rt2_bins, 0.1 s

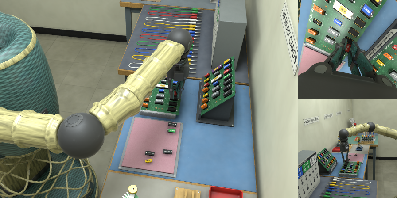R 570 355 76, -1 -1 -100, 79 62 -1, 15. Camera 989 -457 911, -40 60 -69, 83 55 0

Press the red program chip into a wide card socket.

0 122 141 127 128 126 169 255
